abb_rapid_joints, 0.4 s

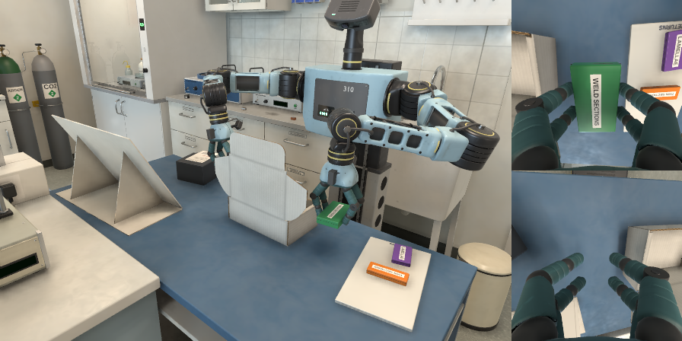R joints 91 60 -90 111 99 -82 -40, 448 -197 998, 0 21 -98, 0 98 21, 32, tips 19 -24 131, 19 24 131, -19 24 131, -19 -23 131. L joints 72 50 -68 104 80 -101 -33, 474 216 986, 0 1 -100, -11 99 1, 50, tips 19 32 130, 19 -34 131, -19 -33 131, -19 33 131. Torso joints 718. Base. Camera 1176 582 1407, -69 -62 -38, -67 74 1
T_ROB_R: MoveAbsJ [91.3,60.2,-89.9,110.7,98.6,-81.7,-39.8], vmax, fine, tool0;
T_ROB_R: g_MoveTo 31.8;
T_ROB_R: Set_thumb [18.5,-24.1,131.0];
T_ROB_R: Set_index [18.6,23.9,130.8];
T_ROB_R: Set_middle [-18.6,23.7,130.7];
T_ROB_R: Set_ring [-18.6,-23.5,130.8];
T_ROB_L: MoveAbsJ [71.9,49.7,-67.5,103.9,80.0,-101.2,-32.5], vmax, fine, tool0;
T_ROB_L: g_MoveTo 49.8;
T_ROB_L: Set_thumb [18.5,32.1,130.4];
T_ROB_L: Set_index [18.6,-33.9,130.9];
T_ROB_L: Set_middle [-18.6,-33.0,131.1];
T_ROB_L: Set_ring [-18.6,33.1,131.0];
Set_torso [718.1];
Set_base [0.0,0.0,0.0];

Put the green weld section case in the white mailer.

T_ROB_R: MoveAbsJ [91.1,60.2,-90.1,110.8,98.4,-81.5,-39.8], vmax, fine, tool0;
T_ROB_R: g_MoveTo 34.5;
T_ROB_R: Set_thumb [18.5,-25.2,131.7];
T_ROB_R: Set_index [18.6,25.4,131.4];
T_ROB_R: Set_middle [-18.6,25.9,131.3];
T_ROB_R: Set_ring [-18.6,-25.5,131.4];
T_ROB_L: MoveAbsJ [75.0,28.2,-72.1,96.7,77.7,-101.9,-25.0], vmax, fine, tool0;
T_ROB_L: g_MoveTo 35.2;
T_ROB_L: Set_thumb [18.5,23.2,129.1];
T_ROB_L: Set_index [18.6,-18.6,128.4];
T_ROB_L: Set_middle [-18.6,-17.5,128.5];
T_ROB_L: Set_ring [-18.6,18.4,128.4];
Set_torso [720.0];
Set_base [0.0,0.1,0.0];
